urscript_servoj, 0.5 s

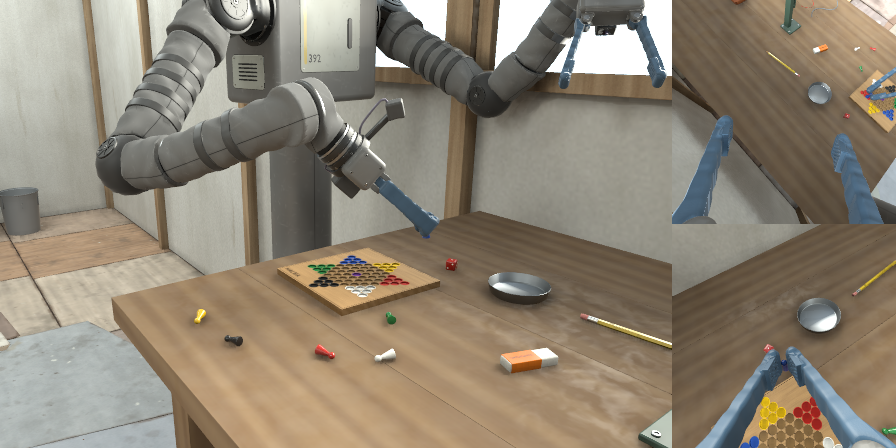R joints 12 44 -10 114 -131 81 -53, 530 -229 93, 43 61 -67, 81 -58 0, 7. L joints 59 -3 -2 85 143 160 -106, 665 76 300, 30 -50 -81, -88 -48 -3, 124. Camera 1006 -907 338, -67 68 -29, 71 70 0
servoj([0.2026, 0.7669, -0.1724, 1.9816, -2.2810, 1.4178, -0.9272]) # right
rq_move(241) # right
servoj([1.0217, -0.0582, -0.0429, 1.4882, 2.4895, 2.7838, -1.8439]) # left
rq_move(0) # left

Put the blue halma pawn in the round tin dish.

servoj([0.4834, 0.5895, -0.3519, 1.5897, -2.2998, 1.3506, -1.0540]) # right
rq_move(240) # right
servoj([1.0209, -0.0584, -0.0410, 1.4891, 2.4906, 2.7835, -1.8444]) # left
